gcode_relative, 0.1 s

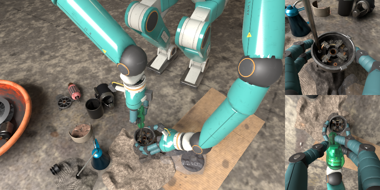R 522 93 267, -2 2 -100, -97 -26 1, 13, tips 0 -15 145, 12 12 145, -12 18 146. L 497 92 80, 11 -86 -51, -99 -12 -2, 72, tips 0 46 145, 12 -43 146, -12 -43 146. Camera 828 325 846, -51 -36 -78, -54 84 -4

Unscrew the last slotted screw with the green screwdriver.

T1 G91 G1 X0.3 Y0.4 Z-0.1 A-0.2 B0.0 C11.3 S0.0
T2 G91 G1 X-0.2 Y0.7 Z-0.1 A0.0 B0.1 C-1.6 S57.5
